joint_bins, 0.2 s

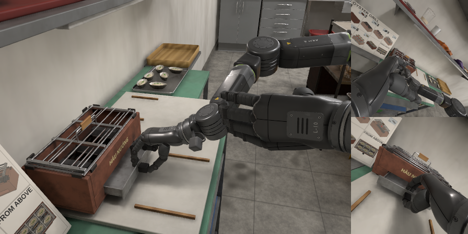R joints 87 7 -106 67 24 -60 104, 685 14 908, 43 8 -90, 89 -18 41, 26, tips 15 26 124, 24 67 126, 6 66 125, -10 43 56, -22 42 51. L joints 41 30 14 120 78 -88 75, 447 201 1202, 8 -97 -23, -99 -10 8, 96, tips 15 12 123, 21 -106 124, 4 -106 125, -13 -107 122, -28 -104 102. Torso joints 289. Base. Camera 557 623 1397, 6 -87 -49, -100 -6 -1

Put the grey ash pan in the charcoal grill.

126 124 130 112 133 137 119 29 128 124 130 129 130 129 128 130 130 128 128 128 128 128 128 128 128 128 128 128 128 128 255 128 128 128 128 128 128 128 128 128 128 128 128 128 128 128 128 128 128 128
